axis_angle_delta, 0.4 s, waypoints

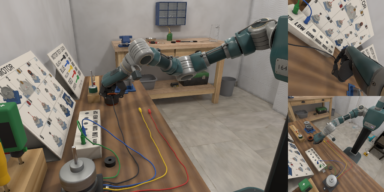R 666 -262 916, -4 -30 -95, 97 -24 4, 0, tips 18 36 106, 18 58 108, 6 43 67, -10 40 59, -21 40 53. Base. Camera 773 449 1222, -29 -88 -38, -95 32 -1

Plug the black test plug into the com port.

position: 4.6 4.0 1.8; rotation: 0.94 -0.31 -0.15 17.7; gripper: 0.0; thumb: 0.1 0.9 -0.5; index: 0.2 -0.8 -0.5; middle: 0.0 0.1 -0.4; ring: 0.0 0.1 -0.2; little: 0.0 0.1 -0.2
base: 0.0 0.0 0.0
